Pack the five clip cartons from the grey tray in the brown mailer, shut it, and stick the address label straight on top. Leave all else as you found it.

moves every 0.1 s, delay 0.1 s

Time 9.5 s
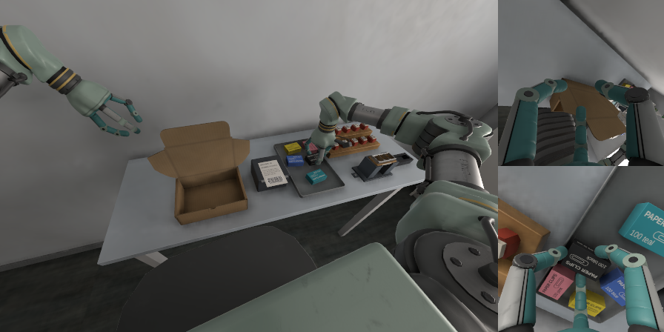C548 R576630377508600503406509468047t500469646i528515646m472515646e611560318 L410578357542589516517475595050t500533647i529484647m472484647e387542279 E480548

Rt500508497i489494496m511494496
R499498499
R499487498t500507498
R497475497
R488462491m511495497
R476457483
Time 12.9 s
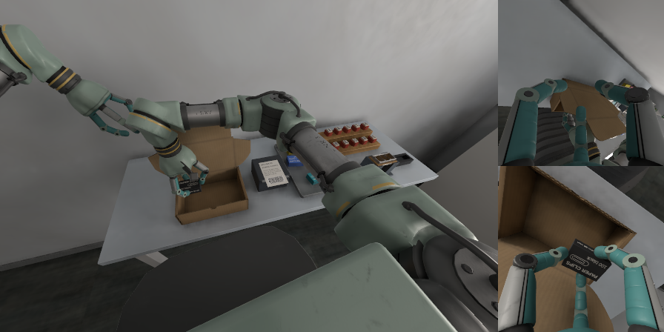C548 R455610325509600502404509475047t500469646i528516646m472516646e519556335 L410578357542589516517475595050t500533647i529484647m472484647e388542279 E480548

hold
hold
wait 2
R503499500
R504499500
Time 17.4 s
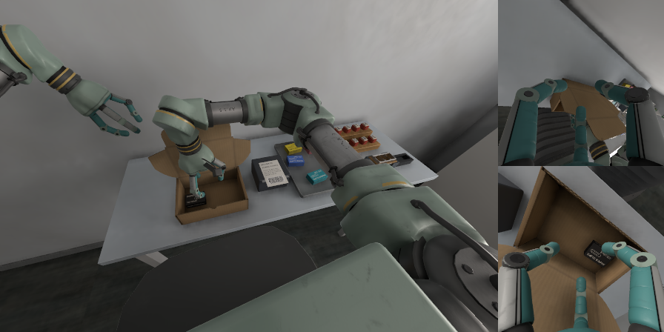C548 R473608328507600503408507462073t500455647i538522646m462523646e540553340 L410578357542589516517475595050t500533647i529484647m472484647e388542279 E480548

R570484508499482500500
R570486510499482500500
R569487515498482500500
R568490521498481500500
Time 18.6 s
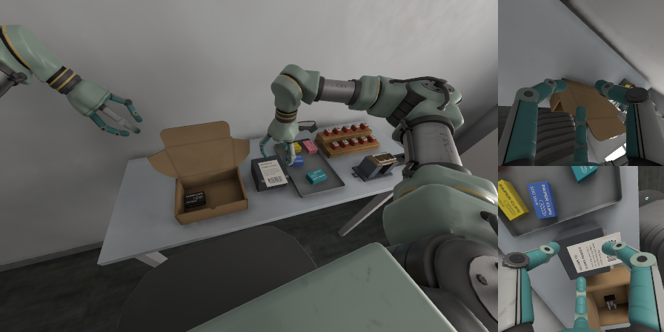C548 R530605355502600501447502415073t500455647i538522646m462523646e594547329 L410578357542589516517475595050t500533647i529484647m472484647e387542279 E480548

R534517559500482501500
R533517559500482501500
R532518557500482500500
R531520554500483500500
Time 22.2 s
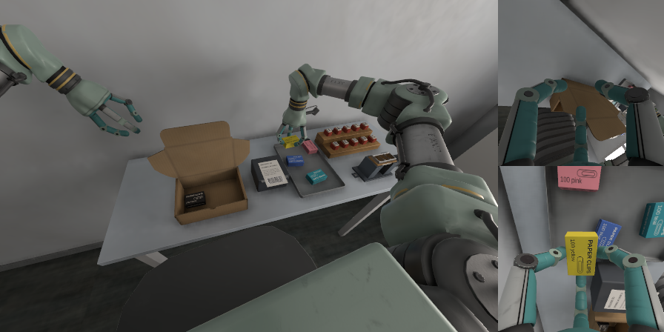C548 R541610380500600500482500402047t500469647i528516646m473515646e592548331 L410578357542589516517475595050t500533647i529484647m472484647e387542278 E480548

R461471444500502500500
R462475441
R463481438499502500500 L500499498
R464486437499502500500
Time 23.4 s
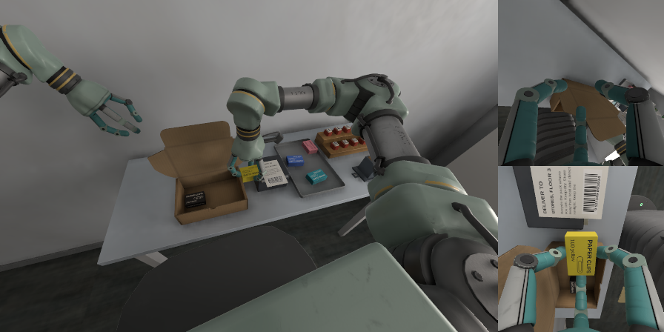C548 R496606332500600500475500403047t500469646i528516646m474516646e565549340 L410578357542589516517475595050t500533647i529484647m472484647e388542279 E480548

R448515497
R461511500500501501500
R478506500500501501500
hold
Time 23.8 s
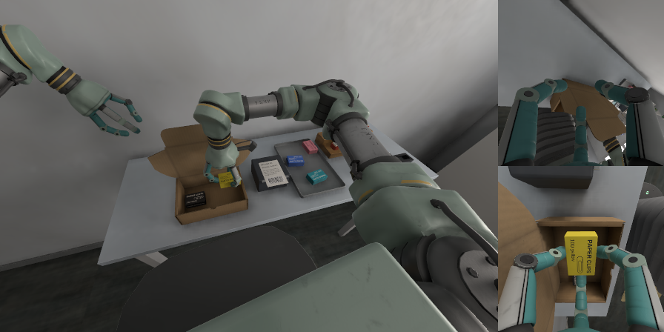C548 R481610331500600500474500403047t500468646i528516646m474516646e550552341 L410578357542589516517475595050t500533647i529484647m472484647e388542278 E480548

hold
hold
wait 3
R502499500
hold
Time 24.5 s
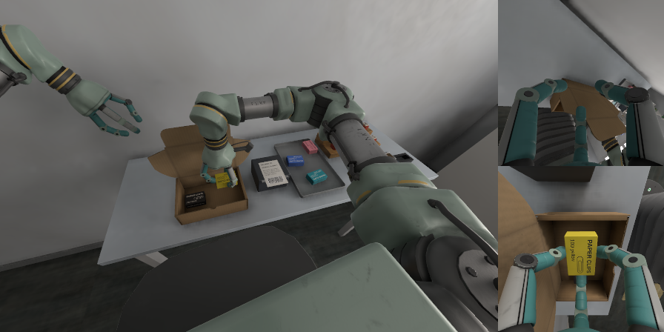C548 R480611331500600500474500404047t500468646i528516646m474516646e550552341 L410578357542589516517475595050t500533647i529484647m472484647e388542278 E480548

hold
hold
R501499499
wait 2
R501510500
R501522500
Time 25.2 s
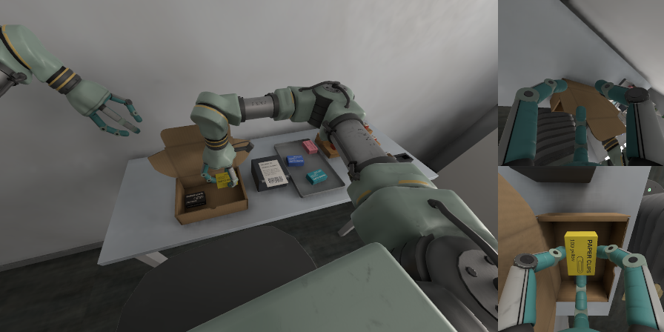C548 R480611332500600500474500404047t500468646i528516646m474516646e550552341 L410578357542589516517475595050t500533647i529484647m472484647e388542278 E480548

R502535500
R502540500
R501538500
R501533499
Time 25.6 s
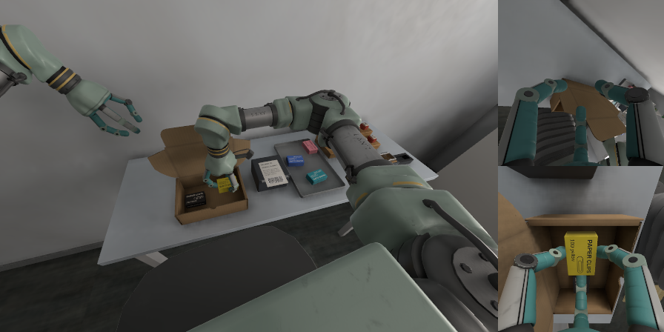C548 R480622332500600500474500404047t500468646i528516646m474516646e550561341 L410578357542589516517475595050t500533647i529484647m472484647e388542278 E480548

R500525499
R501518498
R501510499
hold
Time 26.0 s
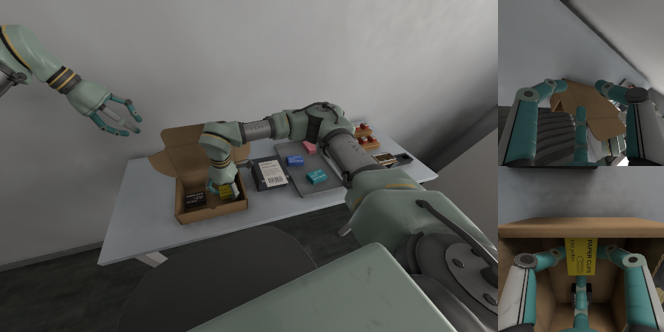C548 R480631332500600500474500404047t500468646i528516646m474516646e550565340 L410578357542589516517475595050t500533647i529484647m472484647e388542278 E480548

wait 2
Rt500505499i495496499m504497499
Rt500501500i500500501m501500500
Rt500498500i501501500m499501500
Rt500497500i502501500m498501500
R501499499t500496500i503501500m497502500
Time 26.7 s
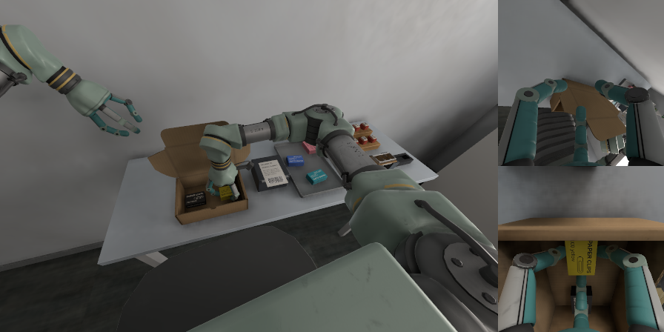C548 R480631332500600500474500404050t500467647i529517647m473517646e550566340 L410578357542589516517475595050t500533647i529484647m472484647e388542279 E480548

Rt500492500i507503500m493504500
Rt500490500i508505500m490505500
Ri507504500
hold
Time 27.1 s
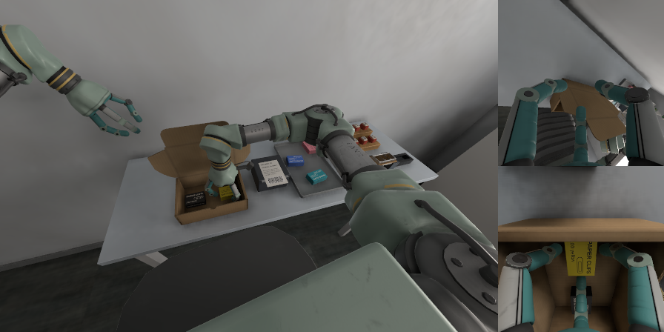C548 R481631332500600500474500404067t500457647i536521647m465521646e550566340 L410578357542589516517475595050t500533647i529484647m472484647e388542279 E480548

Rt500499500
hold
R500498499
R501491499
R501479499
R502463499
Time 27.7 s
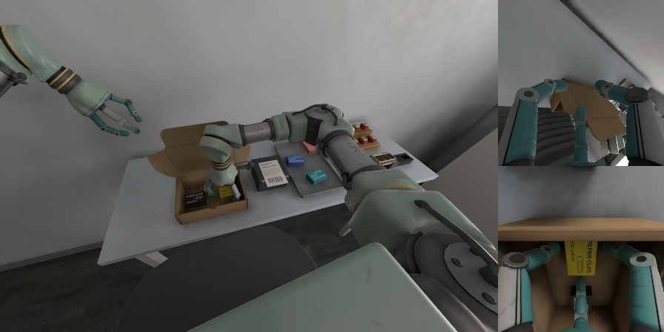C548 R480630332500600500474500404073t500455647i539522647m462522646e550564340 L410578357542589516517475595050t500533647i529484647m472484647e388542278 E480548

R504448499
R516445499500498500500
R536454500500496499500
R555469501500493499500
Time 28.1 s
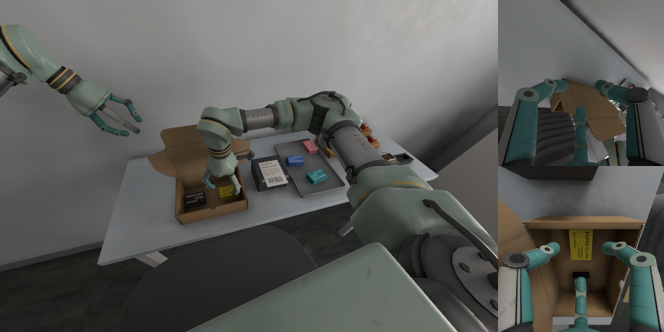C548 R483615332500600500474500403073t500455647i539522647m462522646e555553341 L410578357542589516517475595050t500533647i529484647m472484647e388542278 E480548

R567480503500491498500
R571487508500490499500
R571491513500490498500
R569494520501490498500
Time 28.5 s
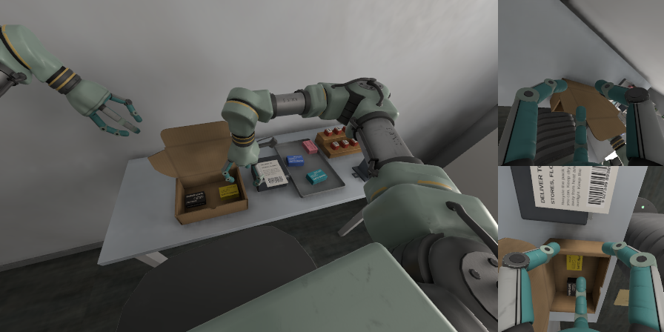C548 R504608334501600501484501401073t500455647i539522647m462522646e576548337 L410578357542589516517475595050t500533647i529484647m472484647e388542278 E480548

R567496526501490498500
R563498533501490498500
R560501540500490498500
R555503545501490498500
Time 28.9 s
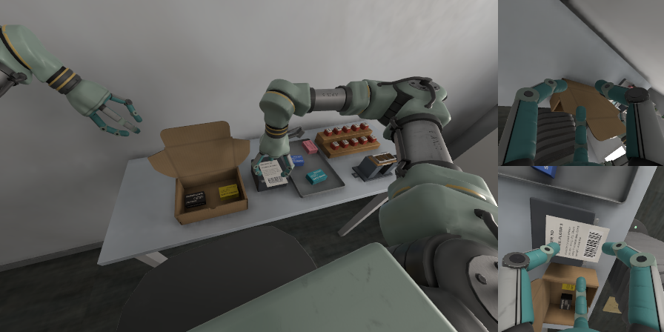C548 R523607341502600502494502400073t500455647i539522647m462522646e591547331 L410578357542589516517475595050t500533647i529484647m472484647e387542279 E480548

R551505550501491498500
R548506553501491498500
R546507555501491498500
R546507555501491498500
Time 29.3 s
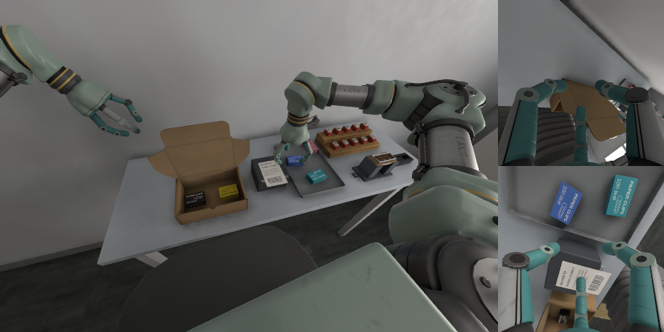C548 R542609360504600502506502400073t500455647i539522647m462522646e602546325 L410578357542589516517475595050t500533647i529484647m472484647e387542279 E480548

R545507555501490499500
R545507555501490498500
R545507555502490498500
R544508553502491498500
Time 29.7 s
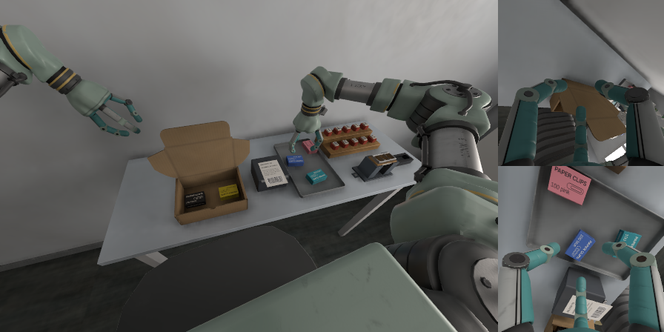C548 R557612378505600503517502401073t500455647i539522647m462522646e602547325 L410578357542589516517475595050t500533647i529484647m472484647e387542279 E480548

R542510551502491498500
R535513543501493499500
R524517530501495499500
R513516516501497499500
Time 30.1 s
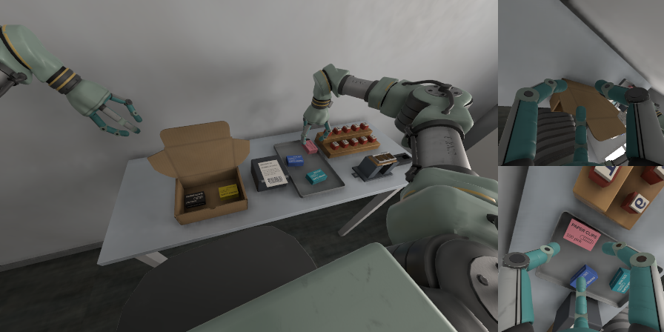C548 R569616393506600504525502403073t500455647i539522647m462522646e597549328 L410578357542589516517475595050t500533647i529484647m472484647e387542278 E480548

R505510506
hold
hold
hold
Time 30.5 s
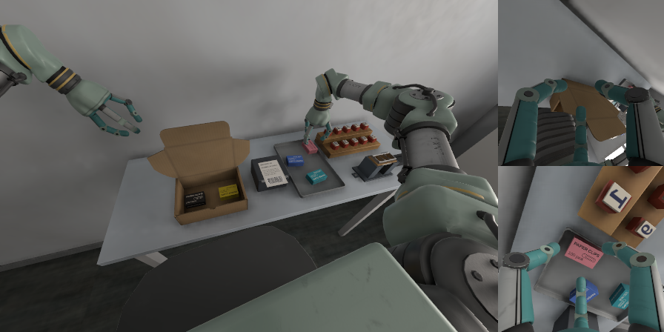C548 R573620398507600505528503404073t500455647i539522647m462522646e595551329 L410578357542589516517475595050t500533647i529484647m472484647e387542278 E480548

R499499498
hold
hold
R498498497
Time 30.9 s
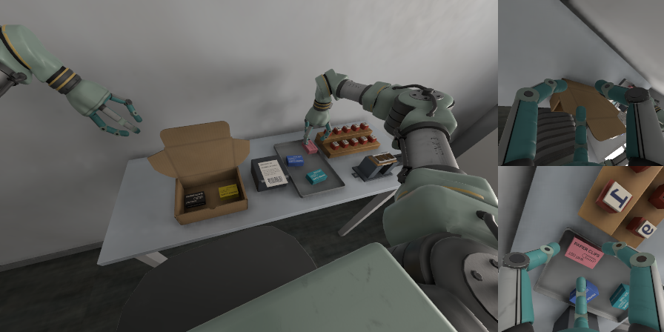C548 R573620398507600505528503404073t500455647i539522647m462522646e595551329 L410578357542589516517475595050t500533647i529484647m472484647e387542278 E480548

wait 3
R499498498
hold
hold
R500509498t500509500i493496500m507496501
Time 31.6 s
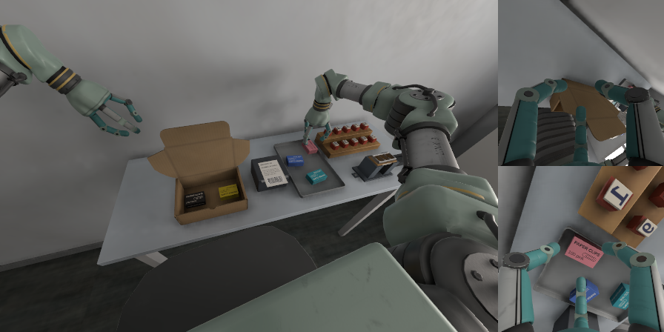C548 R573620398507600505528503404073t500455647i539522647m462522646e595551329 L410578357542589516517475595050t500533647i529484647m472484647e387542278 E480548

R500520499t500512500i489494500m510494501
R500528498t500512500i489494500m510494500
R499526499t500502499i497499499m502499499
R499517498t500506499i493496498m507496498
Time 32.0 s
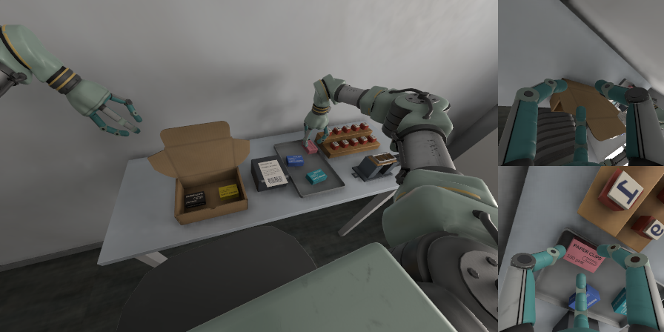C548 R573627398507600505528503404050t500467647i529517647m471517647e594555330 L410578357542589516517475595050t500533647i529484647m472484647e387542278 E480548

Rt500501500i499499500m501500500
Rt500504499i494497499m505497499
Rt500507498i490494498m509495498
R500501499t500508498i488494497m510494497
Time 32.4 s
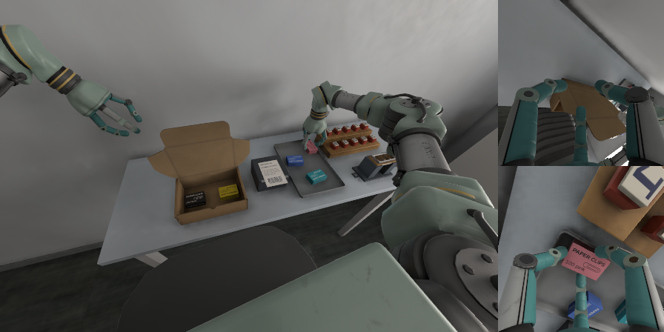C548 R573630398507600505527503404048t500469646i528516646m472516646e594556330 L410578357542589516517475595050t500533647i529484647m472484647e387542279 E480548

R500499499t500509498m511494497
R500489499m511495497
R498478497
R492465489i488494496
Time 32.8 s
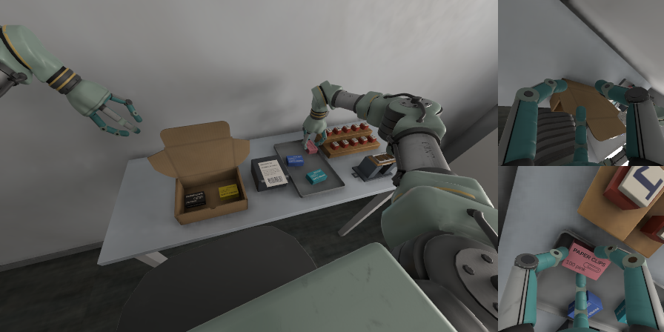C548 R572628398507600505528503404041t500473646i526514646m474514646e594555330 L410578357542589516517475595050t500533647i529484647m472484647e387542278 E480548

R483459477t500503498
R472463464t500499500i492498497m507499498
R463471455500501500500t500498500i494499498m505500498
R458478450t500498501
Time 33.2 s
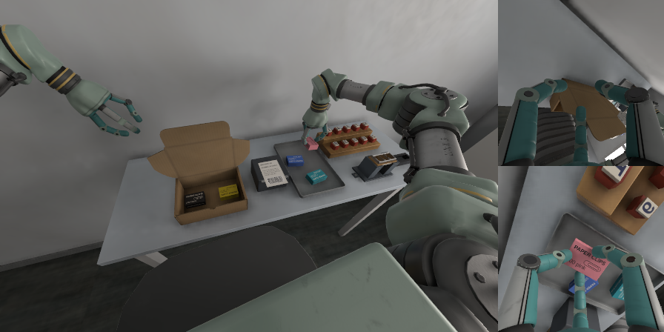C548 R567617391507600505528503404039t500476644i526512646m474512646e598550327 L410578357542589516517475595050t500533647i529484647m472484647e387542278 E480548

R456481448i493499498e506488495
R456482447t500502500i491497497m508498498
R456482447i490497497
R456482447t500502499
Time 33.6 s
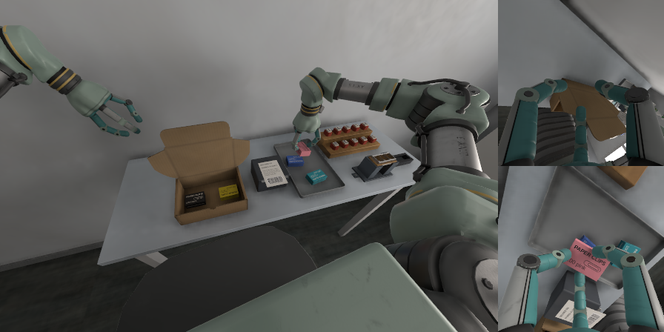C548 R553612374507600505527503404039t500475645i526512646m474512645e602546325 L410578357542589516517475595050t500533647i529484647m472484647e387542278 E480548

R456481447i491498497m507499498
R456482448t500499500i493499498m506500499
R456482448t500498500m505500499
R453484450
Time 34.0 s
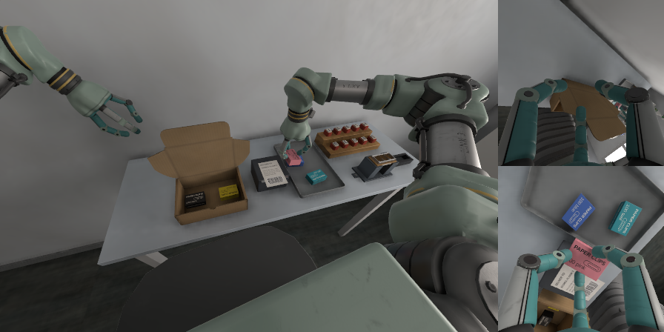C548 R536606355507600505527503404039t500475644i526512646m474512645e598543327 L410578357542589516517475595050t500533647i529484647m472484647e387543279 E480548

R451486452t500500501m506500498
R447490455t500502500i491497497m508499498
R444494458500501500500i490497497m508498498
R441497462i491498497m508499498
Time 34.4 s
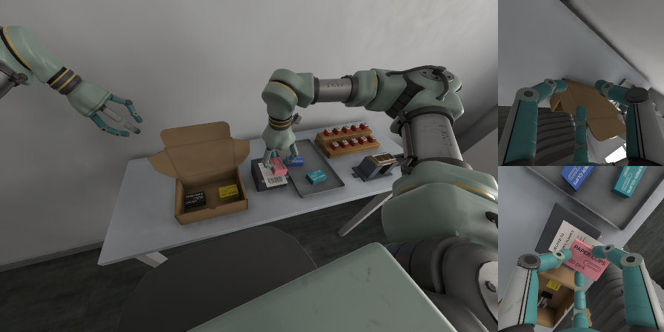C548 R520602341507600505527503404038t500476645i526512646m474511645e586541333 L410579357542589516517475595050t500533647i529484647m472484647e387543279 E480548

R439500467t500499500i492499498m506500499
R437504472i494499498m505501499
R436507476t500498500i494500498m504501499
R435511481i495500498
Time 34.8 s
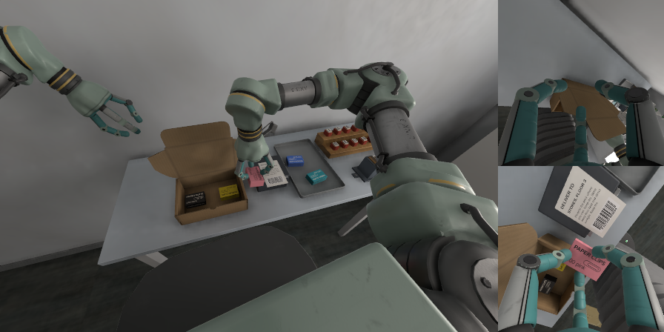C548 R499603331507600506526503403039t500475645i526512646m474512645e564542339 L410579357542589516517475595050t500533647i529484647m472484647e388542279 E480548

R434512484i493499498m506500499
R436513487500500501500t500502500i491497497m508498498
R441513488t500503499i490497497m509498497
R460509492
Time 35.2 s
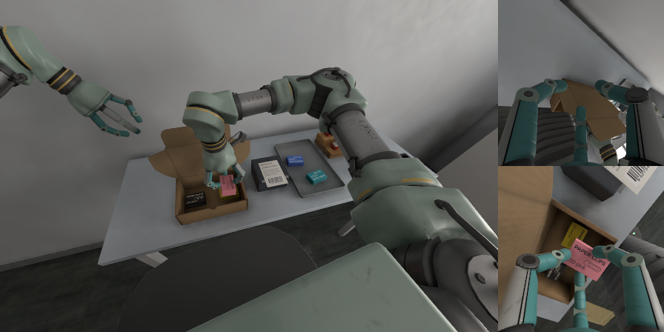C548 R478608326507600505526503403039t500476644i526513646m474512645e542546340 L410579357542589516517475595050t500533647i529484647m472484647e388542278 E480548

R480504495m508499498
Ri491497497
hold
R502499499500500500500
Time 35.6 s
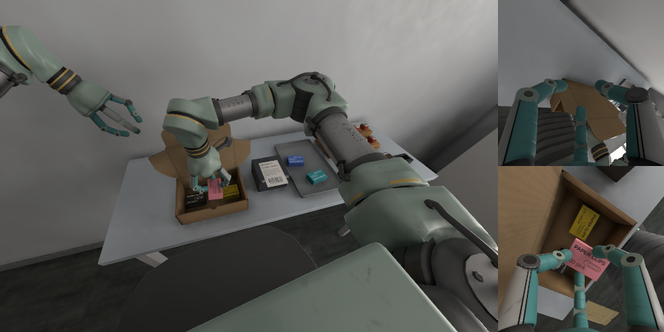C548 R473609325507600505526503403038t500476644i526512646m474511645e537547340 L410578357542589516517475595050t500533647i529484647m472484647e388542278 E480548

R499503499
R495510499
R491515499
R490517498
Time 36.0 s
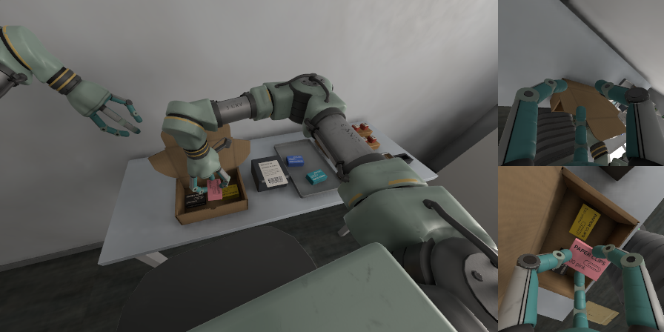C548 R471612325507600505526503403038t500476644i526512646m474511645e535548339 L410579357542589516517475595050t500533647i529484647m472484647e388542279 E480548

R493513498
hold
R500502499
hold
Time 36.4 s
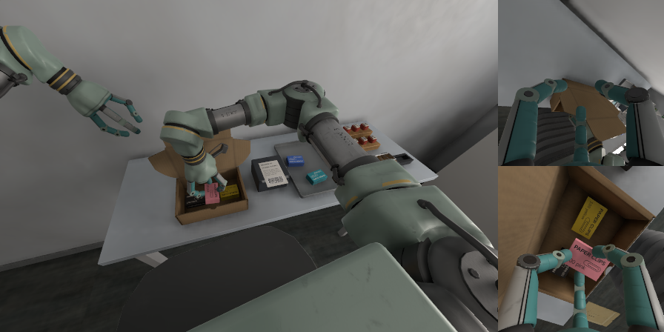C548 R469615325507600505526503403038t500476644i526512646m474511645e533551339 L410579357542589516517475595050t500533647i529484647m472484647e388543278 E480548

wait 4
R502498500
hold
hold
R502499500
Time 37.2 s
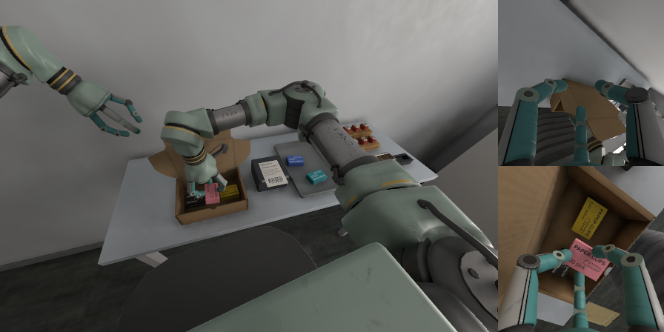C548 R470615325507600505526503403038t500476644i526512646m474511645e533551339 L410579357542589516517475595050t500533647i529484647m472484647e388543278 E480548

hold
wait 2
R500504497503499498500
R499510496506499495500
R498517494510497492500
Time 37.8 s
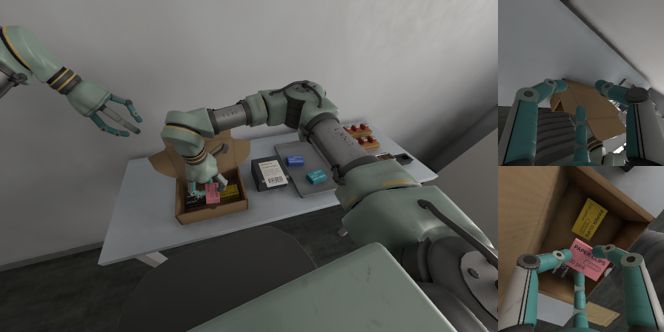C548 R470616325508599506526504404038t500476644i526512646m474511645e532551339 L410579357542589516517475595050t500533647i529484647m472484647e388542278 E480548

R498521493511497490500
R498524494509498492500
R499525496506499495500
R501522498
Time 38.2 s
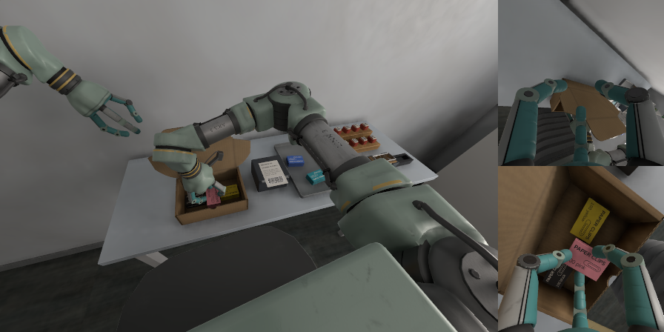C548 R469623324518597518530512405038t500476644i526512646m474511645e523552337 L410579357542589516517475595050t500533647i529484647m472484647e388543279 E480548

R501517499
R502510499
R501504499
hold
